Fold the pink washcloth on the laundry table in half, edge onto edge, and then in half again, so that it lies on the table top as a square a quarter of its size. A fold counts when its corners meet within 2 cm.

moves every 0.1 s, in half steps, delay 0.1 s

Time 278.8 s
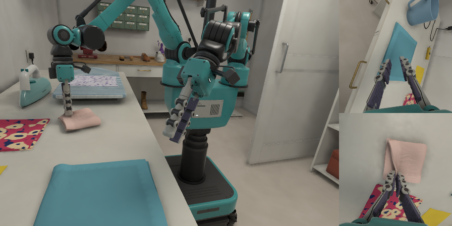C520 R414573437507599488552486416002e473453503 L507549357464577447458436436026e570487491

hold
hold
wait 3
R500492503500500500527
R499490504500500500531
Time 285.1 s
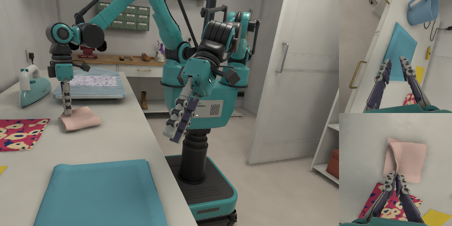C520 R414571437506599492553490416002e474453503 L507549357464577447458436436026e570487491

R495506511490500493500
R497508509
hold
hold
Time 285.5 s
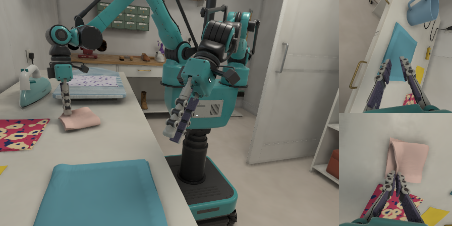C520 R413573438509599486553484417002e472454504 L507549357464577447458436436026e570487491

R501498501499500499500
hold
hold
hold
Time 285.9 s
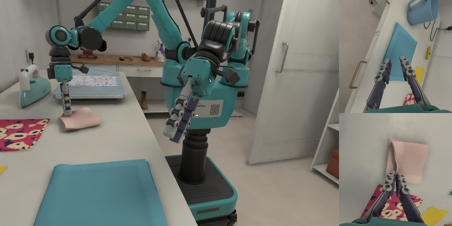C520 R413573438510599486552483417002e471454504 L507549357464577447458436436026e570487491

R500494503501500501519
R500490503503500503527
R499488504504500504500
R500488506504500504529
R499490507506500506500
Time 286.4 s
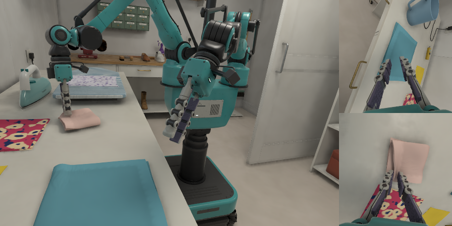C520 R413572438509599487553484416023e472454504 L507549357464577447458436436026e570487491

R497488509509500506506
R495484511510500507500
R493480510510500507510
R494470509509500506500
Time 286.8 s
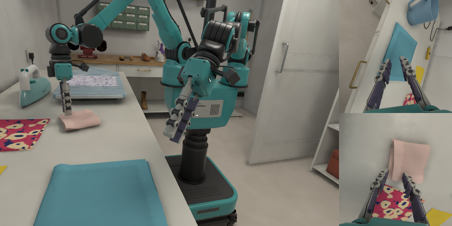C520 R412571439506599491553489416042e473453504 L507549357464577447458436436026e570487491

R496458504507500504513
R501442499507500504500
R505426489507500504517
R515410473509498506500
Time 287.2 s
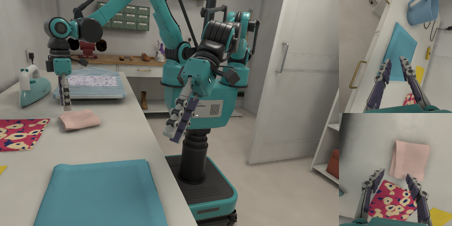C520 R411566440503600496553495415065e475451505 L507549357464577447458436436026e570487491

R523404459510500507500
R529414450510500507500
R529432453509500506500
R522458466
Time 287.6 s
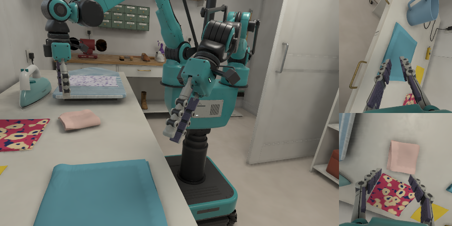C520 R414552434500600501553501415080e480449505 L507549357464577447458436436026e570487491

hold
hold
R501494501
hold
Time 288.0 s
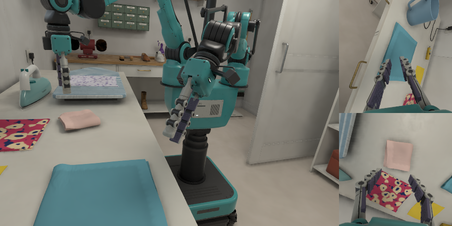C520 R416547430499600504554504416080e482449504 L507549357464577447458436436026e570487491

hold
R493516519491500497481
R484538534484500493460
R475570549474500486460
R473590554470500482460
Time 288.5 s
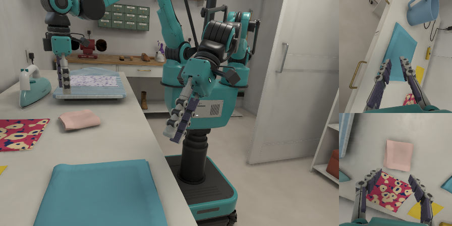C520 R415550431500600500554500416074e481448505 L508549357464577447458436436026e570487491

R478598546469500481475
R484594534471502484500
R492576520479502488500
R497560511
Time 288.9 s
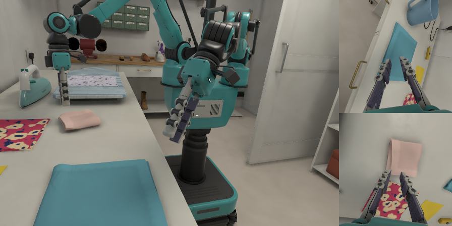C520 R411565439510598484553481417028e474451507 L507549357464577447458436436026e570487491

R500542506
R500530503
R501516501
R501508501
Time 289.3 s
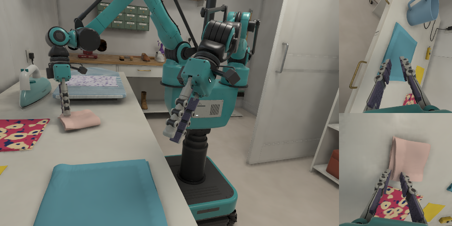C520 R411574440513597479551475418028e469454506 L507549357464577447458436436026e570487491

R501504501
R501502501500500500496
hold
R501498501500500500490
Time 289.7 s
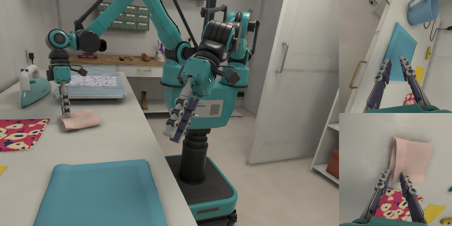C520 R411575440513597479551475418028e468455505 L507549358464577447458436436026e570487491

hold
R500498503
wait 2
R501490501
R501482501
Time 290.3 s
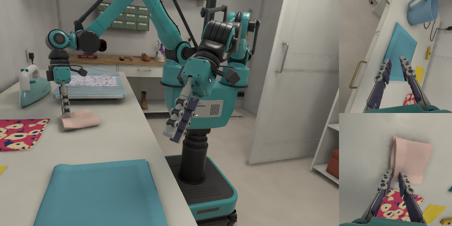C520 R411575440513597479551475418018e468455505 L507549357464577447458436436026e570487491

R503466503
R501450501501500501500
R506426497509500506500
R511404488519500512540
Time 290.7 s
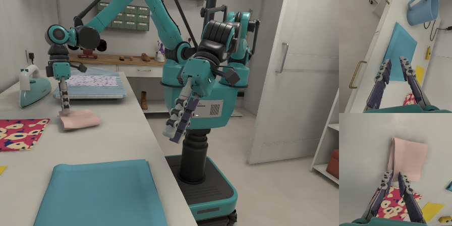C520 R411571440513597479551476418018e470454507 L507549357464577447458436436026e570487491

R521390470527500518540
R532386453531498522540
R536402443530498521540
R534424444524500518540
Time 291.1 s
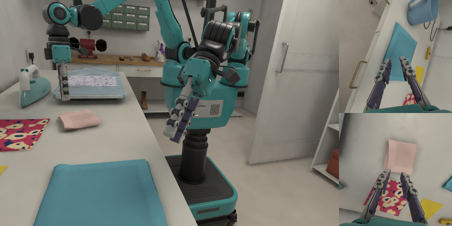C520 R414554435504600494553493416043e478449507 L508549357464577447458436436026e570487491

R525452460514500511524
hold
hold
R503494500500500500500
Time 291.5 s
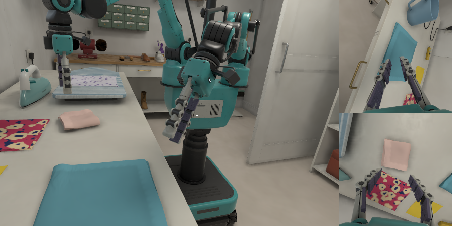C520 R418547428498600502553503415079e483448504 L507549357464577447458436436026e570487491

hold
hold
hold
hold
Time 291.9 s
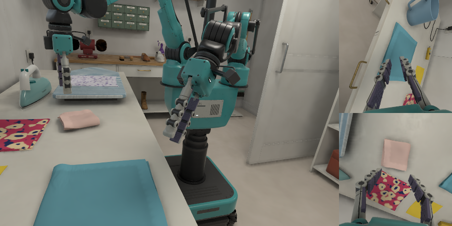C520 R418547428498600503553503415079e483448504 L507549357464577447458436436026e570487491

hold
hold
hold
hold
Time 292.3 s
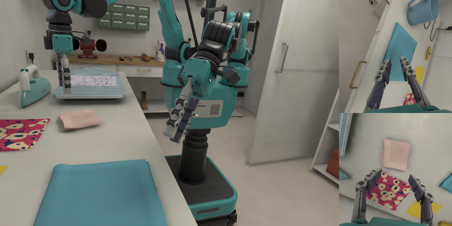C520 R418547428498600502553503415079e483448504 L508549357464577447458436436026e570487491

hold
hold
hold
hold
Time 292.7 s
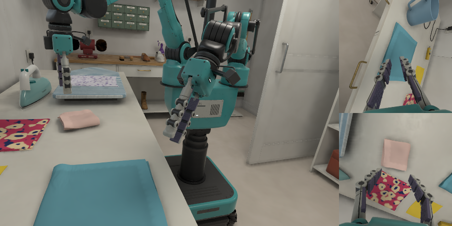C520 R418547428498600502553503415079e483448504 L508549357464577447458436436026e570487491

done
